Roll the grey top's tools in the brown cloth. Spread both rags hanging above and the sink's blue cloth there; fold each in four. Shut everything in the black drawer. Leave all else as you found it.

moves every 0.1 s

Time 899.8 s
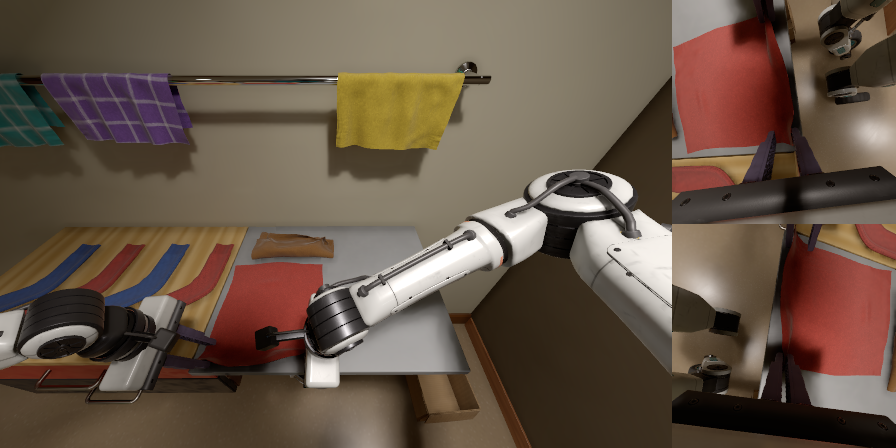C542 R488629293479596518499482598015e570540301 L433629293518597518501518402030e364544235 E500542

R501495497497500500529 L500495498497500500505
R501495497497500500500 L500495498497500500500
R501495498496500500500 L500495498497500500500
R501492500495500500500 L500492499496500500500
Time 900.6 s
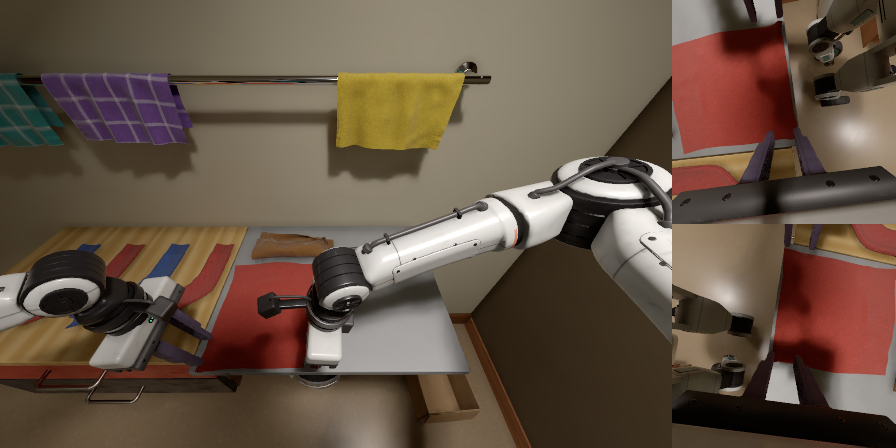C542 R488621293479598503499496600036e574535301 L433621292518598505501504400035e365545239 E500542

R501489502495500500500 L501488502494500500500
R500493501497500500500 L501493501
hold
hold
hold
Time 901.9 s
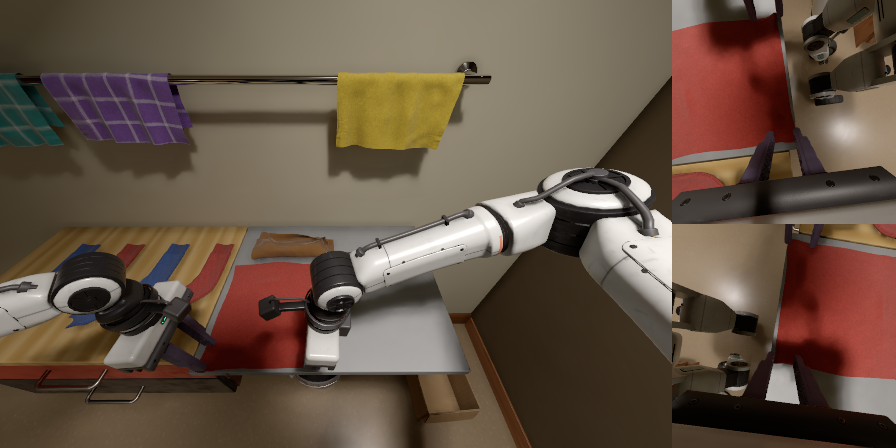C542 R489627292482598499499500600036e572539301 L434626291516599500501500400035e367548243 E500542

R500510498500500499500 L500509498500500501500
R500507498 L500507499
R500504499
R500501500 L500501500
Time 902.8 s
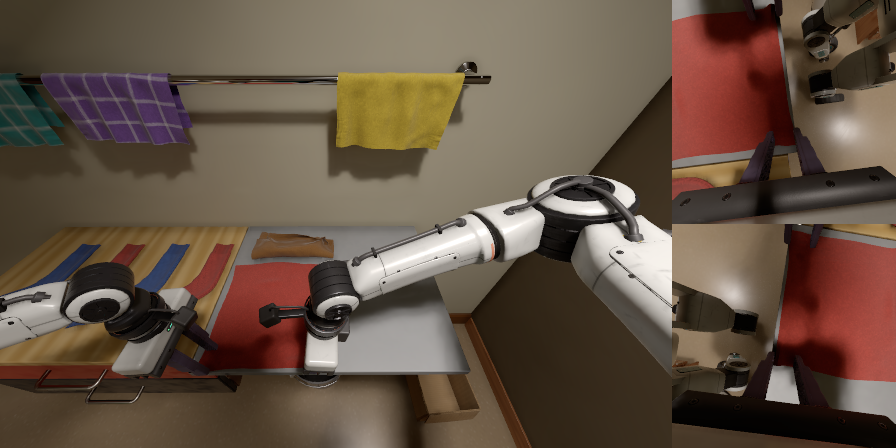C542 R489631291483598499499500600036e571541301 L434631290514599500501500400035e367549244 E500542

R499503500 L500503500
R499503500 L501503500
R499503500 L501503500
R500504500500500500490 L500504500500500500492
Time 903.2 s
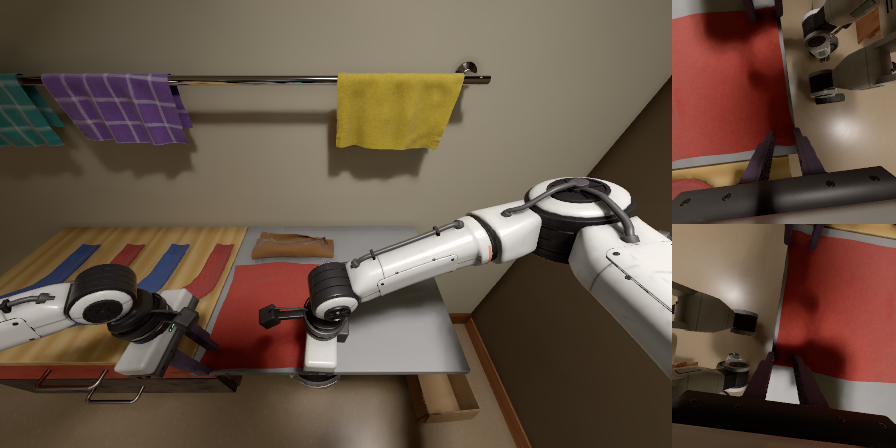C542 R488632291483598500499500600035e571542301 L434632291514599500501500400035e367550244 E500542

R500503500500500500490
R500503500499500499490 L500504500499500500491
hold
R500504500500500500500 L500504499500500500503
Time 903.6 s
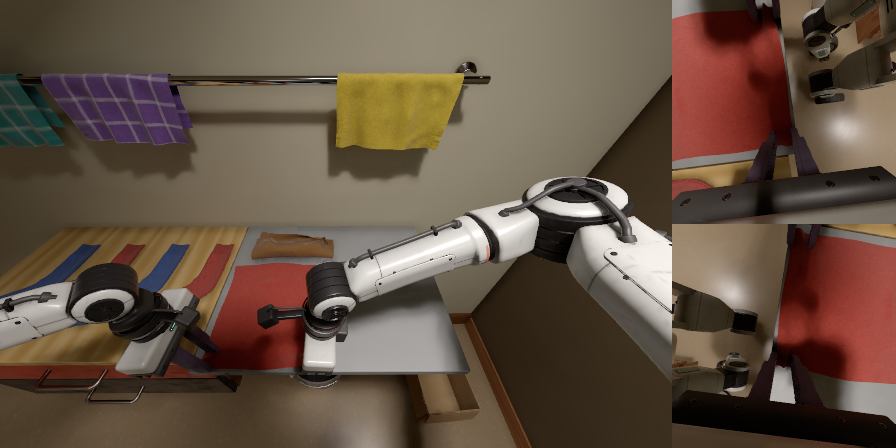C542 R488632291483599500499500600026e570542301 L434632291514599500501500400026e367550245 E500542

R501503500500500500504
R501503500499500500497 L500503500499500500496
R501503502 L500503501
R501503503500501500490 L500504503500500499490
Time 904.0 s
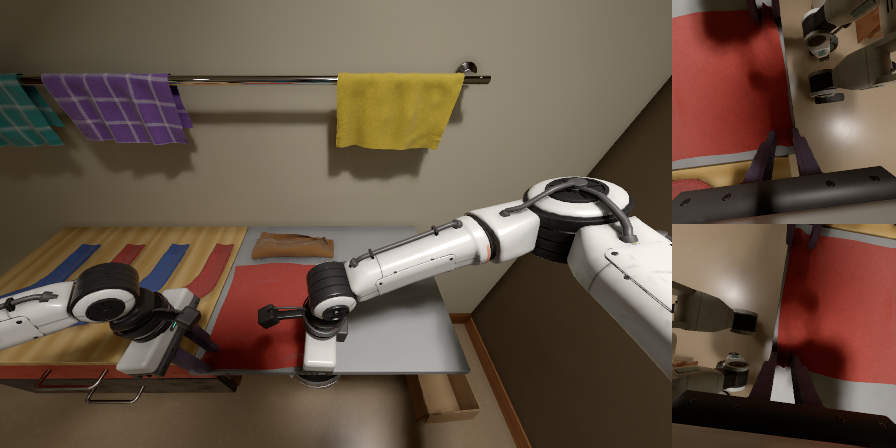C542 R488631292483599500499500600025e570542301 L434632291513599500501500400029e367550245 E500542

R500503504500501500490 L499504503
R500503503499500500495 L499503502499500500490
R501504503 L499503503499500500490
R501504503500500500496 L499504503500500500497
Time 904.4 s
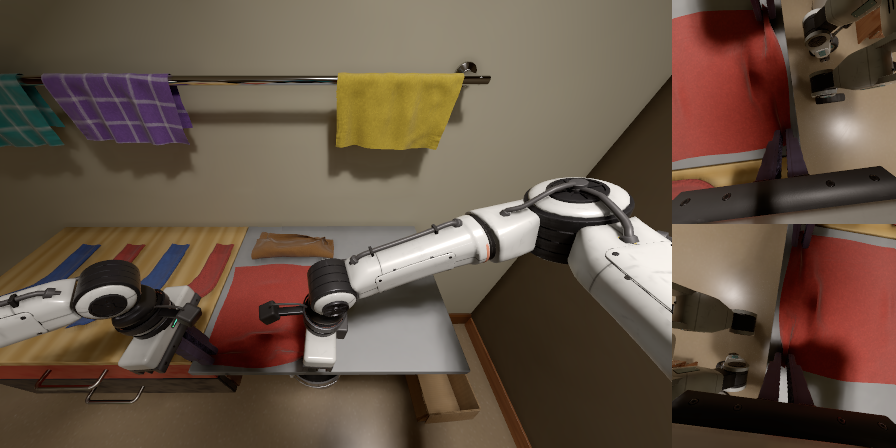C542 R488631293483598499499500600011e571542301 L434632292514599500501500400008e367550246 E500542

R501503504 L499503504
R501503504 L499503504
R501504504 L500503504
R501504504 L500503503
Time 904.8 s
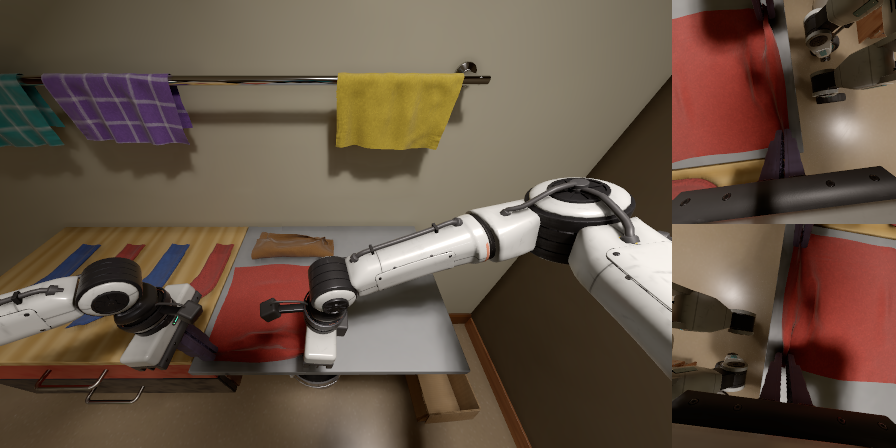C542 R488631294483598500499500600009e571542301 L434632293514599500501500400003e368551246 E500542

R501504504 L500503503
L500503503
hold
R501503501
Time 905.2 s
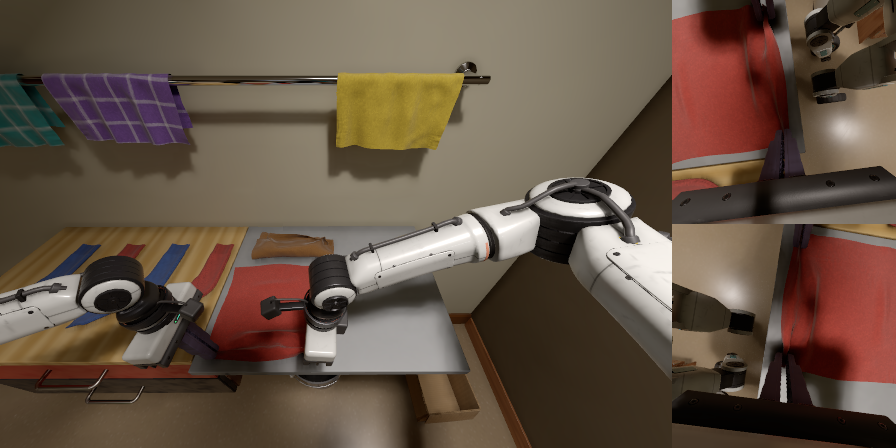C542 R488631295483598500499500600009e571542301 L434632294514599500501500400003e368551247 E500542

hold
hold
R501499501 L499499501
R501494502 L499494501
R500488502 L499488502
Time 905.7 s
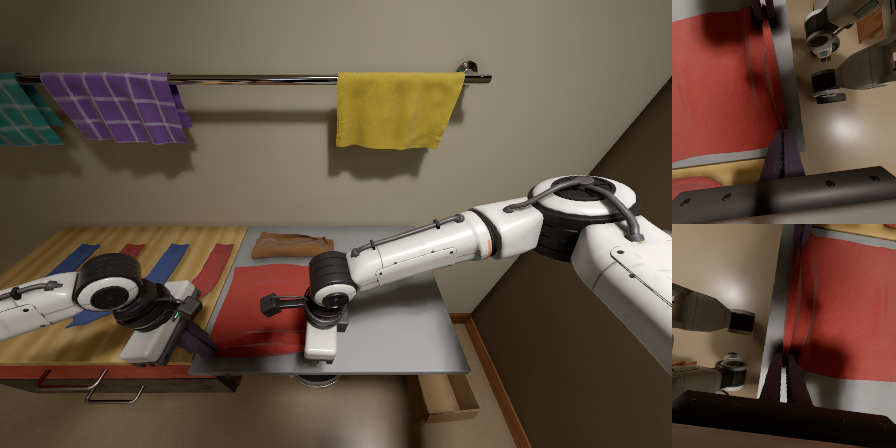C542 R488629295483599500499500600009e571541301 L434630294514599500501500400003e368550246 E500542

R500484501 L499483502
R500481502 L499481502
R501480504 L499480504499500500500
R501481508499500501500 L500481507
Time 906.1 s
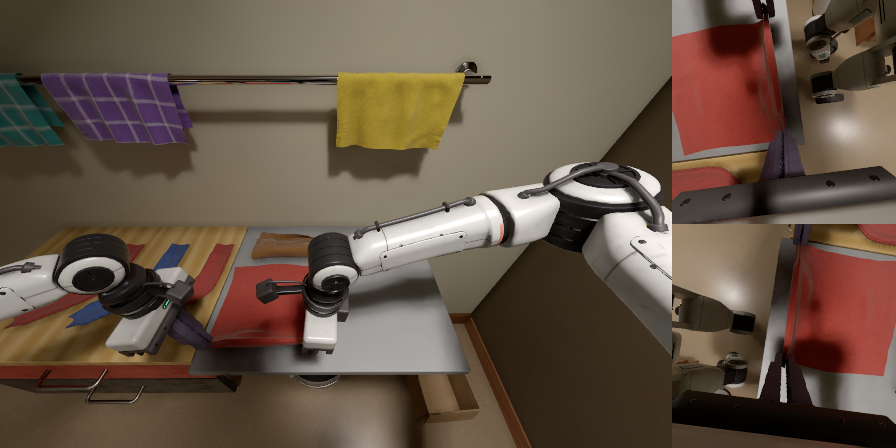C542 R488621296482598500499500600009e573537301 L433621296514599500501499400003e367548246 E500542

R500483512498500501500 L500483511499500500500
R500485514498500501500 L500485514498500500500
R500485515498500501500 L500485516498500500500
R500487516498501501500 L500488517498500500500
